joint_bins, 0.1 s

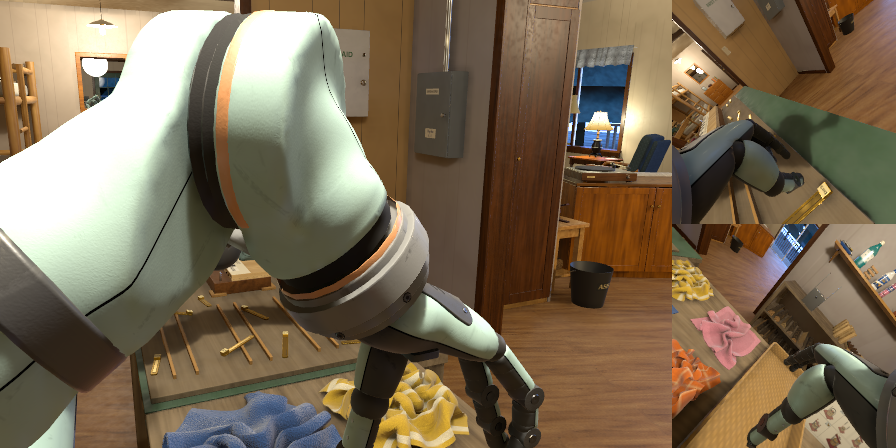R joints 74 141 -18 98 164 -105 44, 379 -412 320, 0 0 -100, 100 0 0, 81, tips 13 -10 103, 18 89 104, 3 90 105. L joints 124 52 -102 54 113 -107 138, 743 325 69, 12 -3 -99, -24 -97 0, 13, tips 13 -21 105, 13 -57 105, 5 -37 63. Torso joints 87. Base. Camera 232 -619 506, 39 89 -23, 92 -40 1

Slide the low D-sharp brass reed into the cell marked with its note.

128 128 128 128 128 128 128 255 128 128 128 128 128 128 128 128 128 127 125 128 129 128 128 132 13 129 124 126 129 132 126 128 128 127 128 128 128 128
